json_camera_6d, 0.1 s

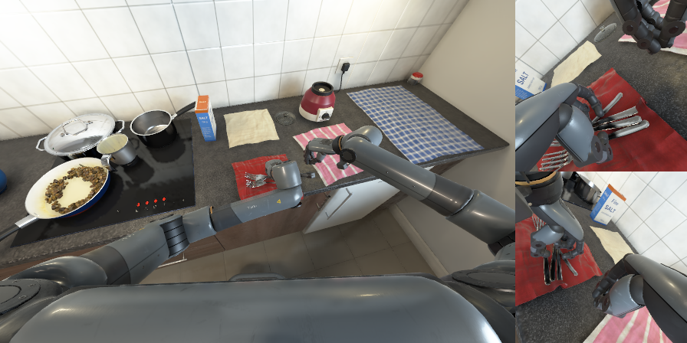R 209 -40 696, -6 53 85, -74 -60 32, 0, tips 16 43 123, 24 53 125, 6 52 125, -13 51 121. L 77 29 722, 0 57 82, 22 80 -55, 13, tips 17 -26 108, 26 -67 109, 6 -43 74, -13 -40 66. Base. Head -2 55. Camera 1520, 0 -57 -82
{"right": {"position": [0.209, -0.040, 0.696], "rotation": [-0.673, 0.605, -0.425, -0.737, -0.597, 0.317], "gripper": 0.000, "thumb": [0.016, 0.043, 0.123], "index": [0.024, 0.053, 0.125], "middle": [0.006, 0.052, 0.125], "ring": [-0.013, 0.051, 0.121]}, "left": {"position": [0.077, 0.029, 0.722], "rotation": [0.976, -0.181, 0.120, 0.217, 0.803, -0.555], "gripper": 0.013, "thumb": [0.017, -0.026, 0.108], "index": [0.026, -0.067, 0.109], "middle": [0.006, -0.043, 0.074], "ring": [-0.013, -0.040, 0.066]}, "base": [0.000, 0.000, 0.000], "head": [-0.033, 0.961]}

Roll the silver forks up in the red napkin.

{"right": {"position": [0.209, -0.040, 0.696], "rotation": [-0.673, 0.605, -0.425, -0.737, -0.597, 0.317], "gripper": 0.000, "thumb": [0.016, 0.044, 0.122], "index": [0.024, 0.051, 0.124], "middle": [0.006, 0.050, 0.124], "ring": [-0.013, 0.051, 0.121]}, "left": {"position": [0.077, 0.026, 0.718], "rotation": [0.976, -0.181, 0.120, 0.217, 0.803, -0.555], "gripper": 0.015, "thumb": [0.017, -0.024, 0.108], "index": [0.026, -0.069, 0.109], "middle": [0.006, -0.043, 0.075], "ring": [-0.013, -0.040, 0.067]}, "base": [0.000, 0.000, 0.000], "head": [-0.033, 0.961]}
